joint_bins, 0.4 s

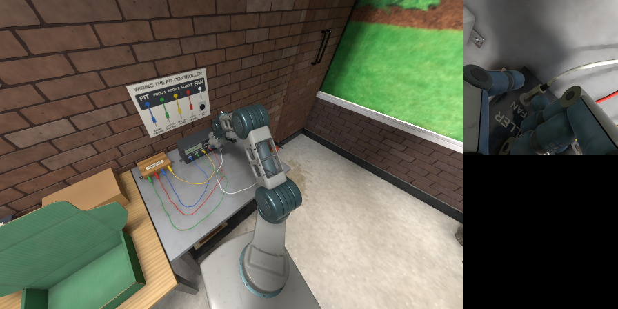R joints 39 -45 39 92 1 22 -100, 734 -58 59, 44 3 -90, -24 97 -9, 19, tips 0 -40 158, -15 0 126, 0 -2 152, 23 0 97. Torso joints 564. Base. Camera 14 131 738, 64 -27 -72, -39 -92 0

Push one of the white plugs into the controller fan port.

139 119 124 147 123 102 125 27 128 128 128 128 128 128 128 126 128 129 128 123 128 128 128 128
